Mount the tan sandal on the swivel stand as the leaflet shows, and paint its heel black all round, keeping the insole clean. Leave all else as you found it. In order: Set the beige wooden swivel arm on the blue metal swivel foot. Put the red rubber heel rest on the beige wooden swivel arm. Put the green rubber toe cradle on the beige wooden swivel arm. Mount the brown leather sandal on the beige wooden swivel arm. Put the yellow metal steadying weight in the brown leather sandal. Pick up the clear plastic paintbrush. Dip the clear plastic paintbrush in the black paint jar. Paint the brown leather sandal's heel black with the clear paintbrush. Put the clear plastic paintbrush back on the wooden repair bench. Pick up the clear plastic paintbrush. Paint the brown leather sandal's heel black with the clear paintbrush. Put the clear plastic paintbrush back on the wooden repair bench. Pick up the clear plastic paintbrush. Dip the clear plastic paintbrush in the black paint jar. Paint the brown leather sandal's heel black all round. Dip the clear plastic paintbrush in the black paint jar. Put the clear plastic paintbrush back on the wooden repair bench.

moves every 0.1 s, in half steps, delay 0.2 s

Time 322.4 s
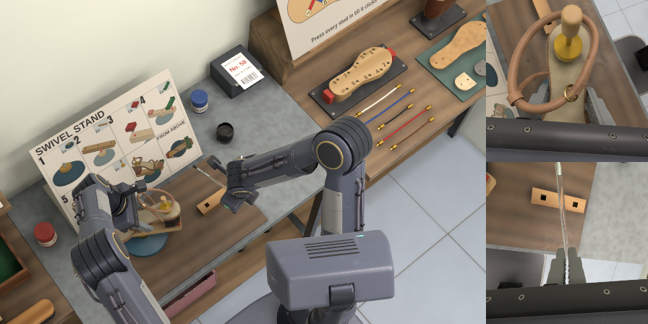C562 R512913445505597525553477582004e556795415 L451923431549587510519500402051e440823365

R537478612506452459500
R526476609506454459500
R515476603504456461500
R508476606504454461500
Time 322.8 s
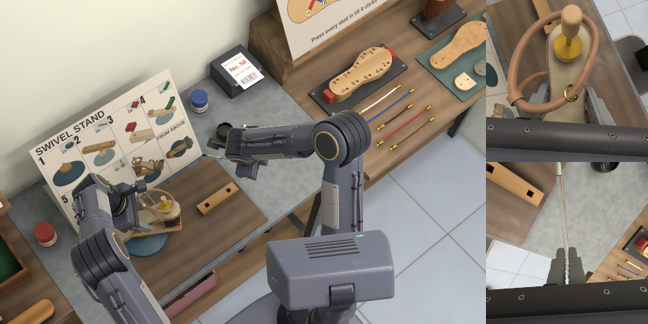C562 R521909465521593530518466592004e555799421 L451923431549587510519500402051e440823365

R502478609506452459500e469538537
R493480604506452459500
R485482601506452459500
R478484594504454461500
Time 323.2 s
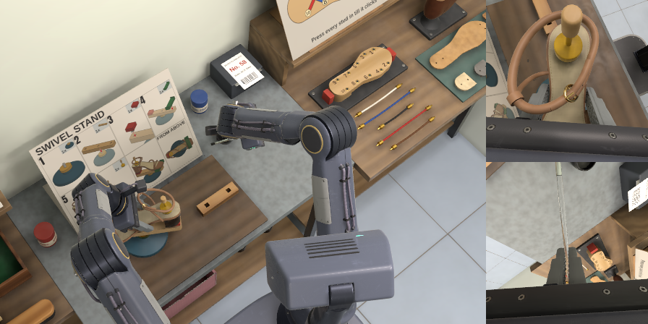C562 R524904491537582543472466590004e550806428 L451923431549587510519500402051e440823365

R471488589505454463500
R464492584505452463500
R460496581506452461500
R459504575505456463500
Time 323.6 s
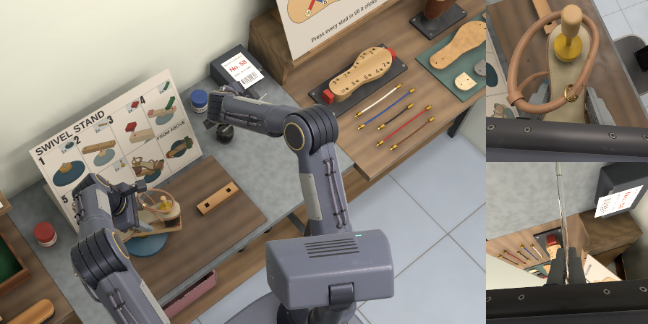C562 R521901512542570557437478574004e542814434 L451923431549587510519500402051e440823365

R459514563503460469500
R468528541503474481500
R474542514503486491500
R478548491
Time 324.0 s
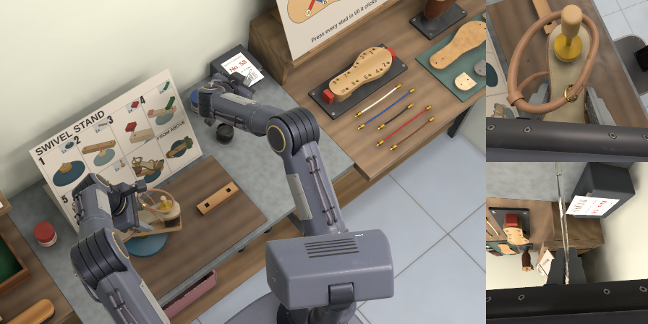C562 R514903528539558571414497550004e535824438 L451923431549587510519500402051e440823365

R485544478
R488536475
R491526481
R494512489
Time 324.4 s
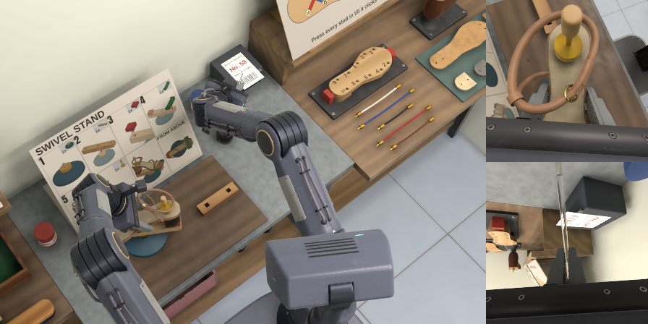C562 R509912529537556574411500545004e530831439 L451923431549587510519500402051e440823365

R499504494
hold
hold
hold
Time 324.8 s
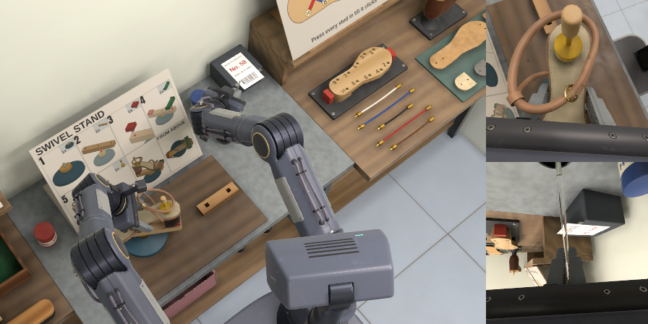C562 R508916526537556574411500545004e528832439 L451923431549587510519500402051e440823365

R500496498
R502490502
R505480507
R511466517
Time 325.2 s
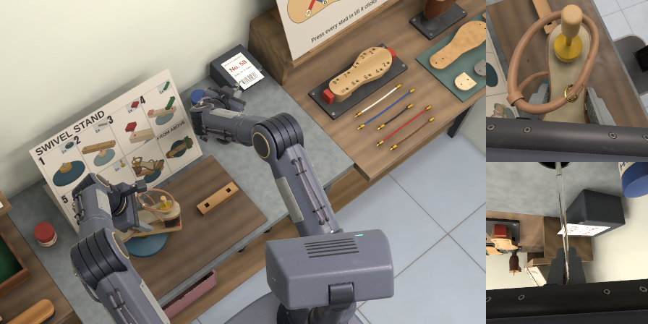C562 R508916526537556574411500545004e528832439 L451923431549587510519500402051e440823365

R513454520
R512448512498500500500e525482502
R506452497494504501500
R492468473482512505500
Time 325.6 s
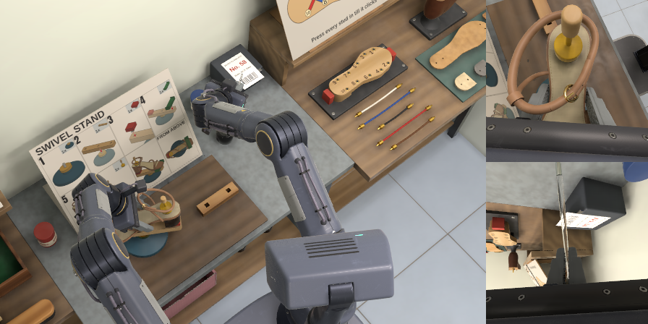C562 R509911529537556574411500545004e530830439 L451923431549587510519500402051e440823365

R474490451469518509500
R464510435457524512500
R458524425451526513500
R455532416448530516500
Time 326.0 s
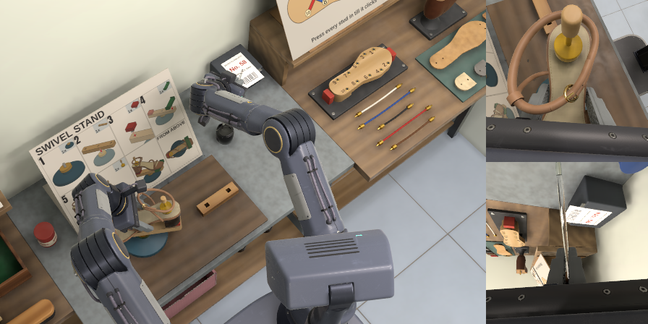C562 R508903525540566564414503551004e533827439 L451923431549587510519500402051e440823365

R452536406446530516500
R450540396444532517500
R451542388444532515500
R450542380446532514500
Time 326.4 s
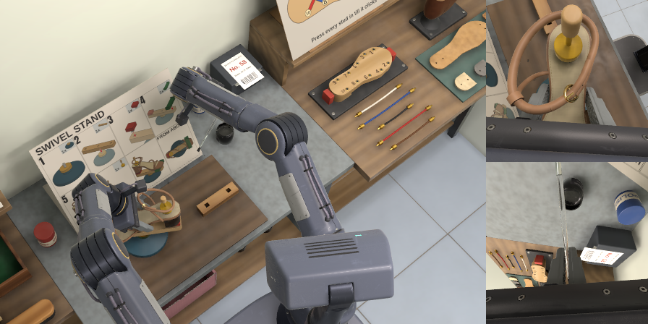C562 R498910508541587527425515565004e530835441 L451923431549587510519500402051e440823365

R452538384449528514500
R464528408461522512500
R476518437475516508500
R489510467486508502500
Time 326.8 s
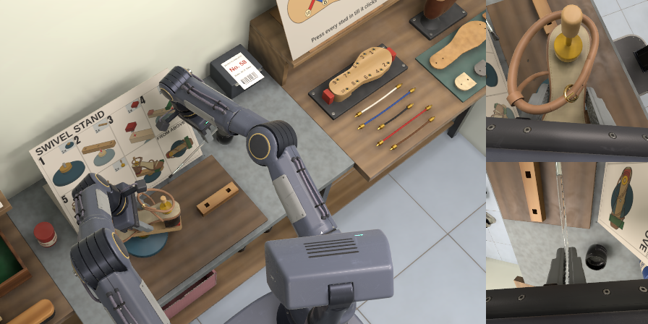C562 R487918485532593483437534570004e526845443 L451923431549587510519500402051e440823365

R498504486
hold
hold
R502500498
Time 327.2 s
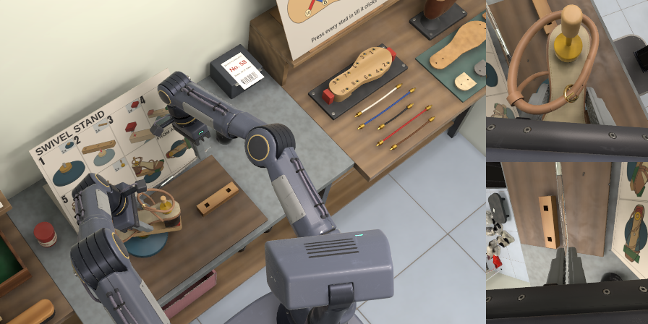C562 R484921477527591469441541569004e525848444 L451923431549587510519500402051e440823365

hold
hold
hold
hold
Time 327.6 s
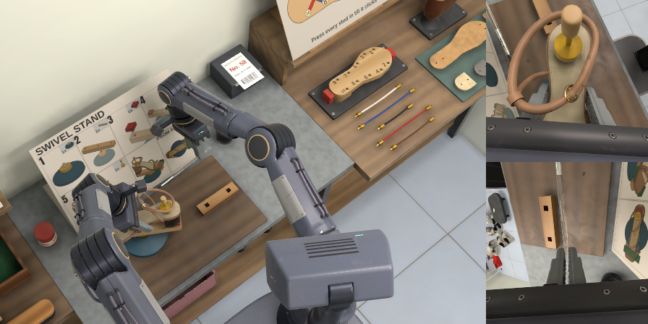C562 R484921477527591470441541569004e525848444 L451923431549587510519500402051e440823365

hold
hold
hold
hold
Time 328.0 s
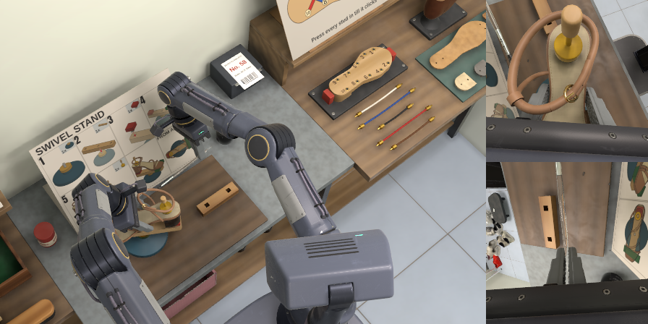C562 R484921477527591470441541569004e525848444 L451923431549587510519500402051e440823365

hold
hold
R503498493512500510500e539462506
R504496489523500521500
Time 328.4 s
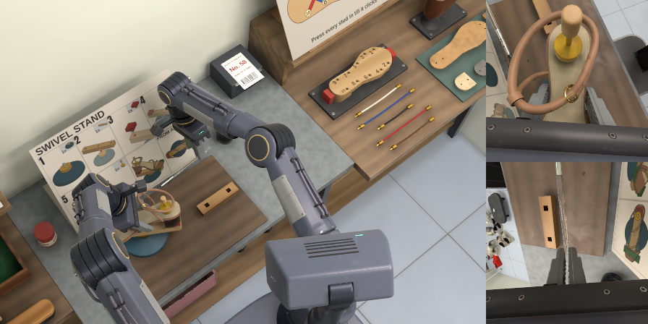C562 R484921477527591470441541569004e525848444 L451923431549587510519500402051e440823365

R508494485533500529500
R507496481538500535500
R514492474533498531500
R525490466521494519500
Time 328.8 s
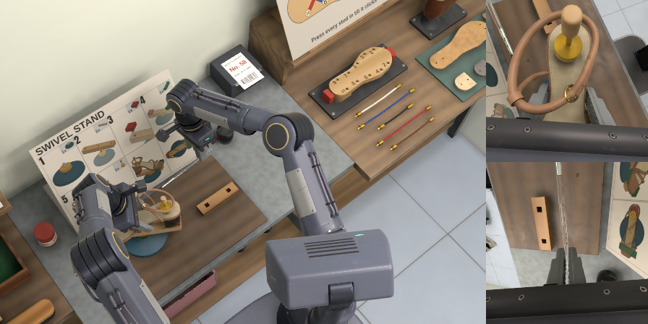C562 R485921475516597484437522574004e537835445 L451923431549587510519500402051e440823365

R519492465507494509500
R495496468
R487498470
R507500465
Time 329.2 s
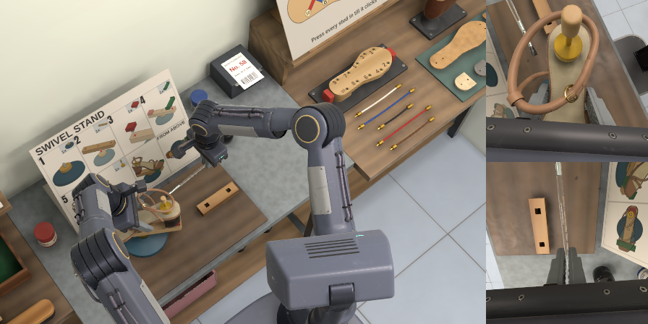C562 R488920469500600501433500574004e549820440 L451923431549587510519500402051e440823365

R526498468
R524500482
R517500493
R514500498
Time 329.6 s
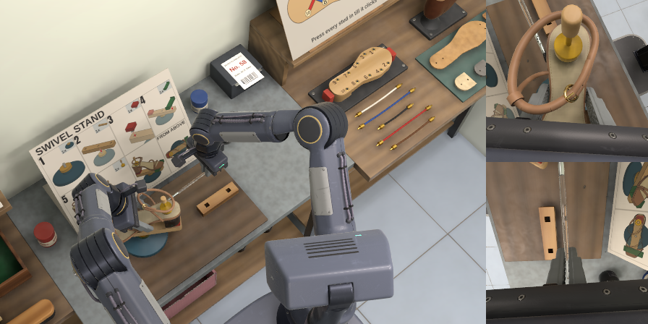C562 R488920464500600501434499575004e550817438 L451923431549587510519500402051e440823365

R514500496
R516502498
R521502491500500498500
R529500477500514498500
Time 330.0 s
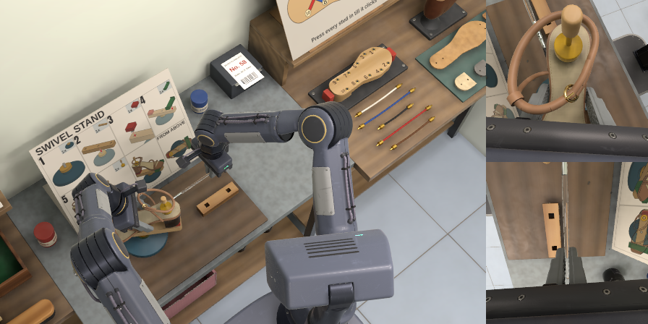C562 R491920463499600501434499575005e552817438 L451923431549587510519500402051e440823365

R540500460500528498500
R547500438498544498500
R545502451498540498500
R529500502498512498500
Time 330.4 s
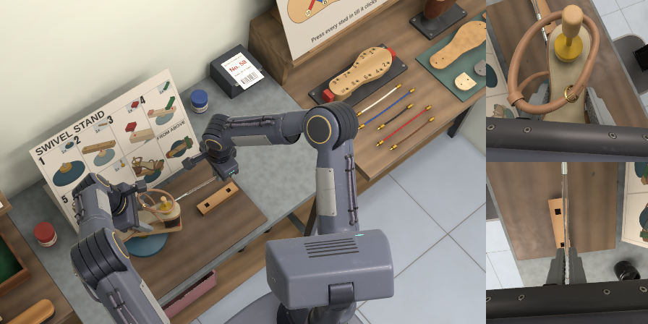C562 R497920460500600501444499583005e555813436 L451923431549587509518500402051e440823365

R508502539498488500500
R491508546498482500500
R477512538500478500500
R465516538502472500500
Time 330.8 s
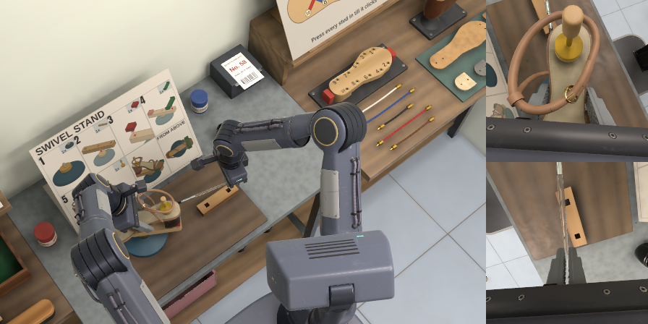C562 R503920458500600500456500590004e557811434 L451923430549587510519500402051e440823365

R461516536502470500500
R462514528500472500500
R464510514500478502500
R461504494
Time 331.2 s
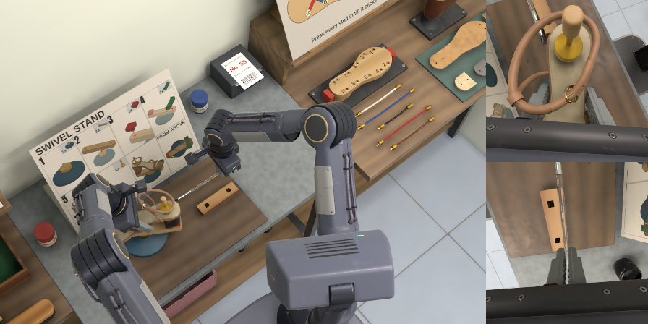C562 R498923466501600500442500582004e553818440 L451923430549587510519500402051e440823365

R474500478
R505498467e505492495
R526498468e519486495
R524498482
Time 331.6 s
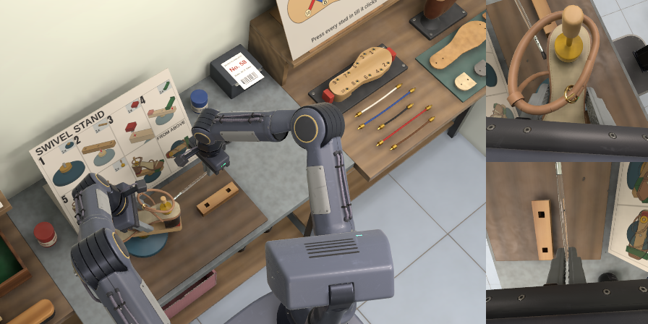C562 R489925467500600500432500574004e548822441 L451923430549587510519500402051e440823365

R519500489500500498500
R520502487500506498500
R530500471498518498500
R541500449498534500500
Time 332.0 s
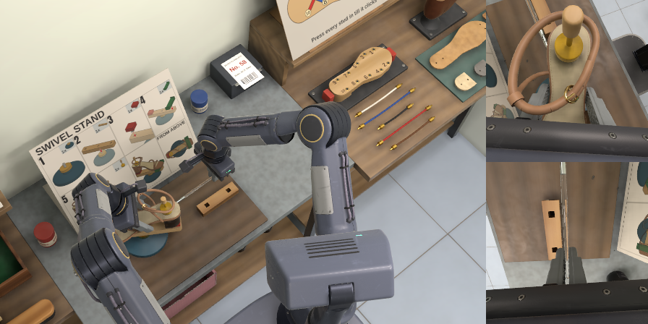C562 R493925463500600501435499576005e551819440 L451923430549587509519500402051e440823365

R546500428498548500500
R544500417498556498500
R539502409498560498500
R528502403500560498500
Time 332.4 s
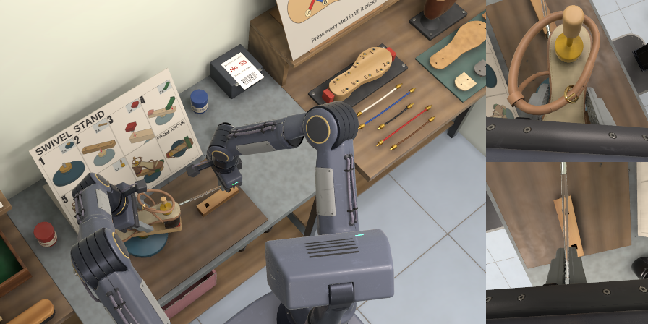C562 R500926455499600501456499590005e554813435 L451923430549587509518500402051e440823365

R513500397498562500500
R502500394498564500500
R506502420498550500500
R525502476498516500500
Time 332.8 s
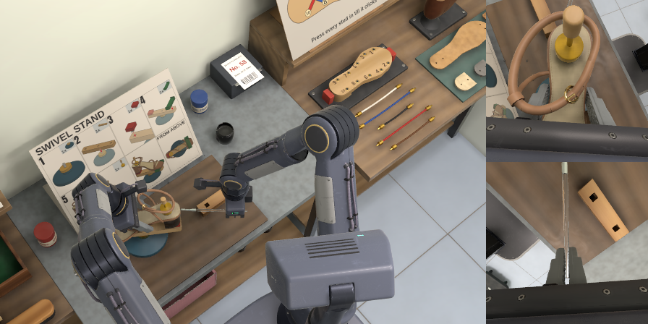C562 R506926436500600501502499600005e551804426 L451923430549587509518500402051e440823366

R530500528498486500500
R519496560498472500500
R501490575500466500500
R485488577500462500500
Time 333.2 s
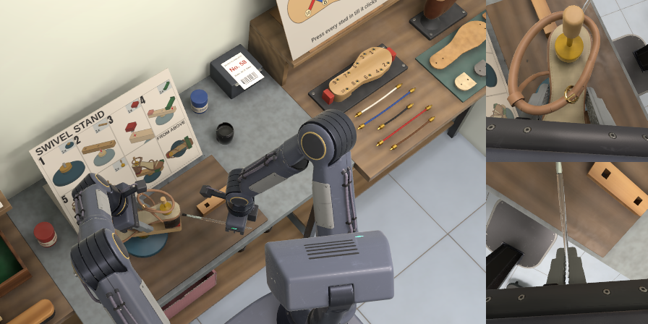C562 R510927429500600500520500598004e550801423 L451923430549587510519500402051e440823366

R475488579502456500500
R467488576502456500500
R458488573500454500500
R447486567500452500500
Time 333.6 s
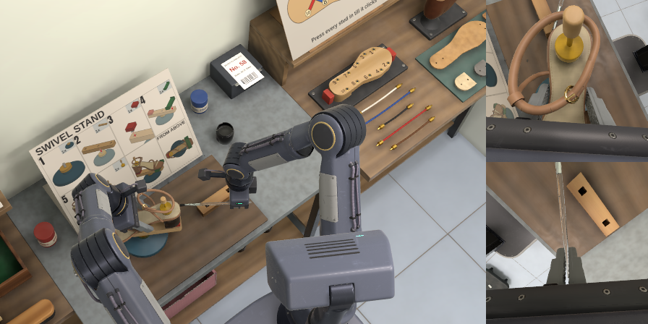C562 R508925446501600500492500600004e556806429 L451923430549587510519500402051e440823365

R443486563502452502500
R441486565502454502500
R447488563500458500500
R456490555500466500500
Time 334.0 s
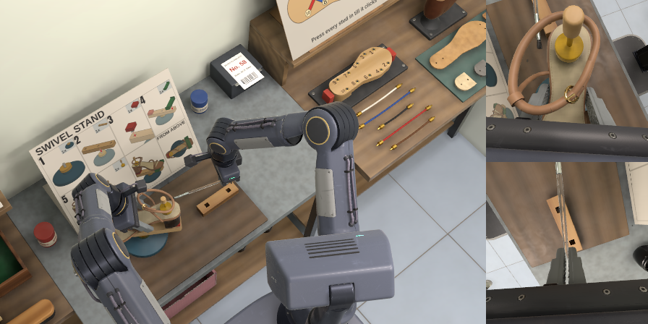C562 R498922461501600500458500591004e553814436 L451923430549587510519500402051e440823365

R464494544497474496500
R478498526488486490500
R486500514477496481500
R490502512470500474500
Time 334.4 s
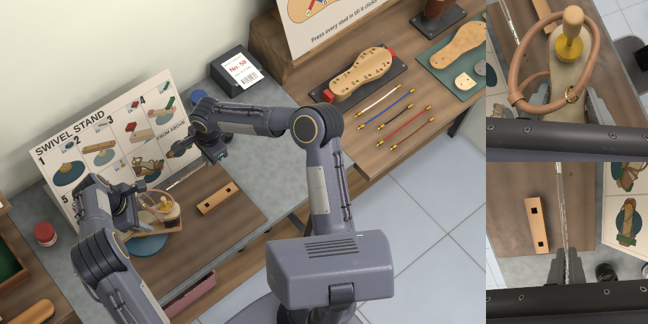C562 R489920472501600499438501578004e547823441 L451923430549587510519500402051e440823365

R489502510470500472500
R491500507472500474500
R495498505479500481500
hold
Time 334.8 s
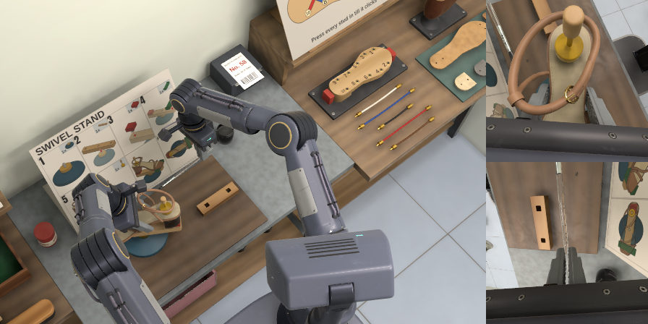C562 R485921476519596479437528573004e534838445 L451923430549587510519500402051e440823365

R500498498497500496500
R502498498
hold
hold
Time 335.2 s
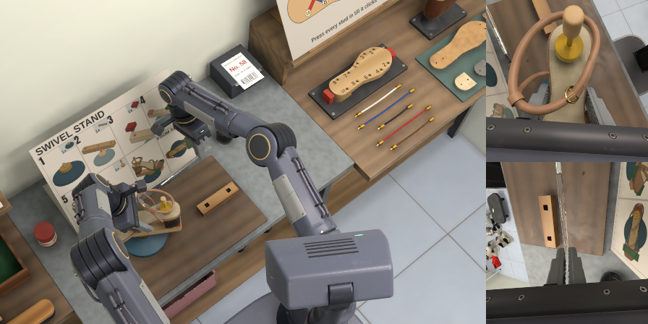C562 R484920477527591470440540569004e526848444 L451923430549587510519500402051e440823365

hold
hold
hold
hold
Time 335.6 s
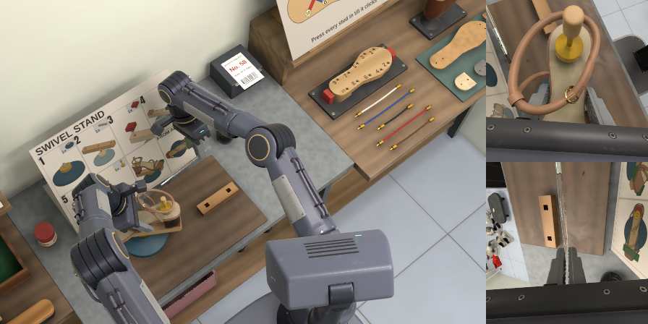C562 R484921477527591470440541569004e525848444 L451923430549587510519500402051e440823365

R505500495512500510500
R509502493523502521500e568426510
R513500490533502529500e587408503
R512502488537500533500e588410491
